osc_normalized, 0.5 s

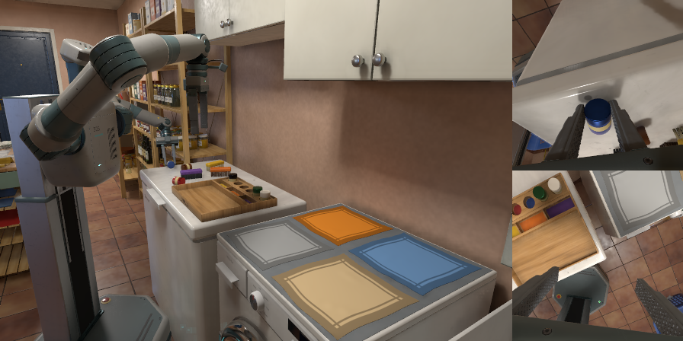R 513 -94 347, 0 0 -100, 0 -100 0, 128. L 146 669 23, 24 -51 -82, 91 42 0, 41. Base. Camera 771 -1190 505, -6 96 -27, 100 6 0

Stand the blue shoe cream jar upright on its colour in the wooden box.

[0.000, 0.000, 0.000, 0.000, 0.000, 0.000, -1.00, 0.004, 0.002, 0.114, -0.003, 0.003, 0.000, 0.42, 0.000, 0.000, 0.000]
